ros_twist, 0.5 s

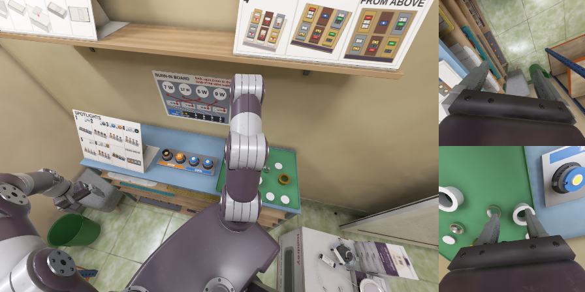R 287 -418 91, 0 2 -100, 88 47 1, 55. L 536 228 130, 0 0 -100, 0 100 0, 94. Base. Head -42 53. Camera -2 -51 817, 45 -41 -80, -67 -74 0

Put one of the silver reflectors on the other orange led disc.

right_twist: {linear: {x: -0.077, y: -0.060, z: -0.019}, angular: {x: 0.00, y: -0.01, z: 0.19}}
right_gripper: {position: 0.055}
left_twist: {linear: {x: 0.000, y: 0.000, z: 0.000}, angular: {x: 0.00, y: 0.00, z: 0.00}}
left_gripper: {position: 0.094}
cmd_vel: {linear: {x: 0.000, y: 0.000}, angular: {z: 0.000}}
head: {pan: 0.00, tilt: 0.00}
